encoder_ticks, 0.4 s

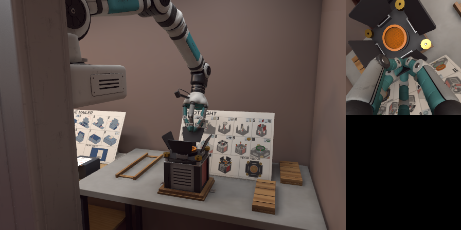R joints 12 67 62 -4 75 -9, 621 -135 1023, -42 1 -91, 91 -1 -42, 11, tips 0 -11 145, 9 -2 148, 7 13 147, -7 13 147, -9 -2 148. Torso joints 911. Base. Camera -399 -443 1262, 92 36 -17, 36 -93 -1
2181,2814,2753,1997,2905,1947,11,0,-11,145,9,-2,148,7,13,147,-7,13,147,-9,-2,148,911,0,0,2048

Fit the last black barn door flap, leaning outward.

2181,2831,2744,1997,2896,1947,0,0,-9,144,4,3,145,5,7,144,-6,7,144,-4,3,144,911,0,0,2048
